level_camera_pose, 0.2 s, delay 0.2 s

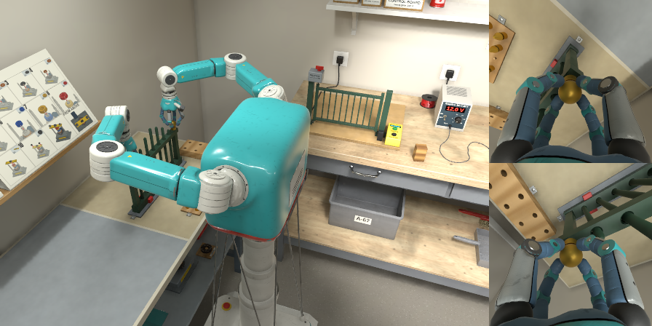R -316 908 1535, -1 100 0, -100 -1 7, 28, tips 0 -19 124, 19 0 124, 0 22 124, -21 0 123. L -434 909 1222, 1 100 -1, -47 0 -88, 26, tips 0 19 124, 20 0 124, 0 -21 124, -19 0 124. Base. Camera 1132, -1 59 81, 100 1 0
R421727634499600500400499507028t500500500i500500500m500500500r500500500 L391727556501600499453500412026t500500500i500500500m500500500r500500500 B500500500

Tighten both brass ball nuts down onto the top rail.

R421727634499600500442500582008t500517492i478500487m500476488r523500488 L391727556500600499402500480008t500485492i479500488m500521489r519500489
